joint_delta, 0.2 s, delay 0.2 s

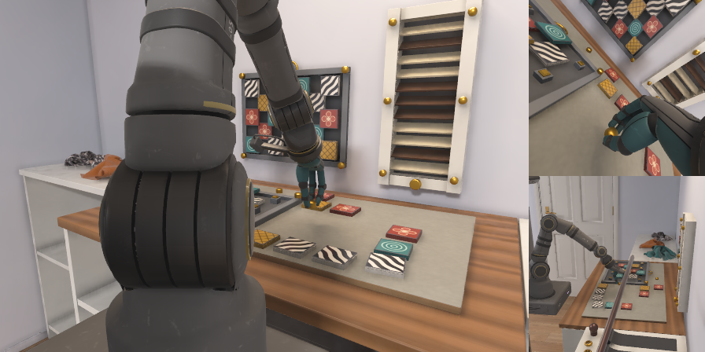R joints -32 11 -19 119 -24 15 36, 497 100 71, 1 0 -100, 100 0 1, 13, tips 12 25 104, 18 50 105, 3 51 106. Torso joints 477. Base. Camera -126 -198 270, 82 54 -21, 55 -84 -1

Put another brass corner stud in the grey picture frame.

R253395483623199617953487t501510498i499495499m501495498 B500500500
